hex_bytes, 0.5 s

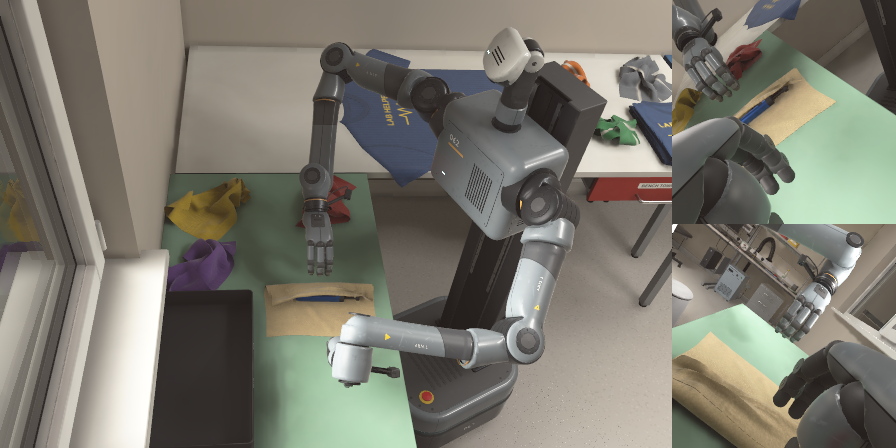R 67 1287 1101, 4 94 -35, 8 -35 -93, 40, tips 17 18 123, 26 75 125, 6 75 125, -15 75 121. L 124 1288 796, 0 100 0, 8 0 -100, 41, tips 17 -18 123, 26 -75 125, 6 -75 124, -15 -75 121. Base. Camera 2133, 6 72 70, 100 -8 0

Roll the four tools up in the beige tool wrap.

8008008008008008008A4ABCAE168E84AAF2701800B007877D1A6079D800800800800800800926800800800800800800800800800800800800800800800
